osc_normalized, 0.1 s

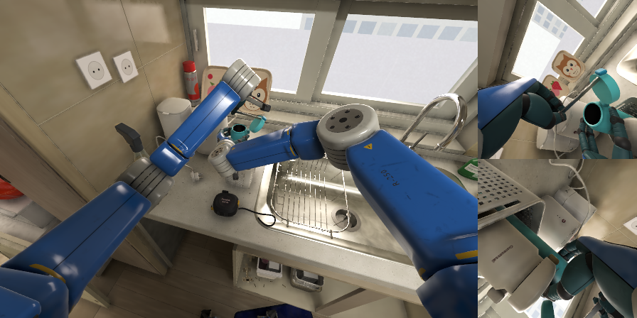R 731 16 1138, 76 -63 -16, 62 77 -15, 58, tips 15 9 124, 21 83 125, 4 82 125. L 727 33 1246, 25 26 -93, -97 16 -21, 0, tips 15 -40 123, 21 -52 125, 5 -52 125. Base. Head 0 45. Camera 139 20 1595, 70 -1 -71, 0 -100 1

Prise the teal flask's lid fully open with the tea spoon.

[0.000, 0.000, 0.000, 0.000, 0.000, 0.000, 0.09, 0.000, 0.000, 0.000, 0.000, 0.000, 0.000, 0.000, 0.000, 0.000, 0.000, 0.030, -0.007, -0.031, -0.012, 0.007, 1.00, 0.000, 0.000, 0.000, 0.000, 0.000, 0.000, 0.000, 0.000, 0.000, 0.000, 0.000, 0.000, 0.000, 0.000]
